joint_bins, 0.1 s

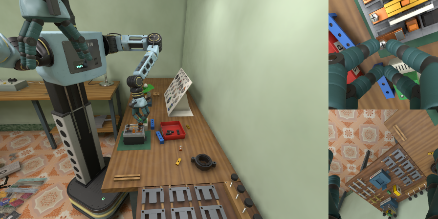R joints 135 61 -100 100 -62 115 144, 400 -299 507, 0 0 -100, 18 98 0, 112, tips 19 -66 131, 19 66 131, -19 66 132, -19 -66 131. L joints 97 29 -128 120 -119 54 -73, 386 78 108, 22 -9 -97, -97 -10 -21, 5, tips 18 10 131, 19 -11 131, -19 -5 131, -19 7 131. Torso joints 791. Base. Camera 806 -546 582, -36 80 -48, 90 43 3

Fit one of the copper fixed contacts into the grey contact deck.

128 128 128 128 128 128 128 255 128 128 128 128 128 128 128 128 128 128 128 128 127 128 128 128 127 128 129 0 128 128 128 128 128 128 128 128 128 128 128 128 128 128 128 128
